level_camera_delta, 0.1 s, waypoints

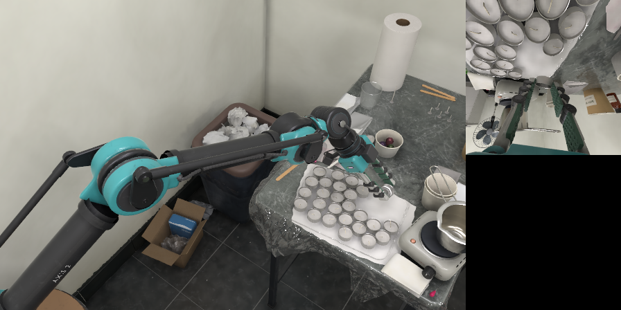R 356 919 682, 62 76 -19, 49 -18 85, 35. Camera 993, -3 75 66, 100 4 0

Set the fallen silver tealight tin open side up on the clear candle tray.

R499509493486489494496
